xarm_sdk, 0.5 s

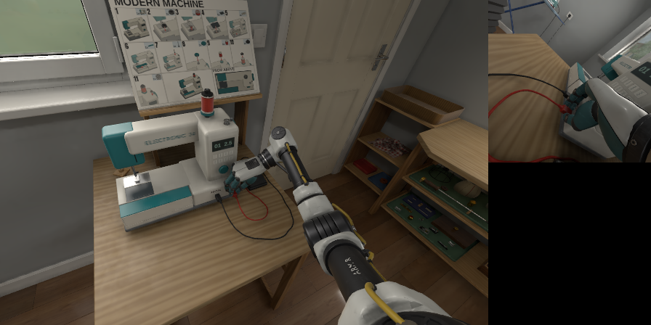R 551 -329 772, 16 34 -93, 8 93 36, 12, tips 11 32 124, 20 59 126, 4 59 126, -11 43 56, -22 42 51. Base. Head -33 34. Camera 136 -53 1335, 61 -45 -65, -54 -84 7
arm.set_servo_cartesian([550.8, -328.9, 772.2, 158.8, 7.0, 172.2])
arm.set_gripper_position(104)
arm.move_thumb(11.0, 32.4, 123.9)
arm.move_index(20.0, 59.2, 126.3)
arm.move_middle(3.7, 59.1, 125.9)
arm.move_ring(-10.5, 42.8, 55.6)
arm.move_little(-21.9, 41.8, 51.0)
base.move(0.0, 0.0, 0.0)
head.move(-32.9, 34.0)

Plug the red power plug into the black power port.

arm.set_servo_cartesian([549.8, -328.8, 772.5, 158.7, 6.8, 172.1])
arm.set_gripper_position(303)
arm.move_thumb(14.5, 23.3, 123.9)
arm.move_index(22.3, 69.9, 125.3)
arm.move_middle(4.9, 73.6, 124.8)
arm.move_ring(-10.5, 41.7, 60.7)
arm.move_little(-21.5, 40.8, 55.0)
head.move(-32.7, 34.0)
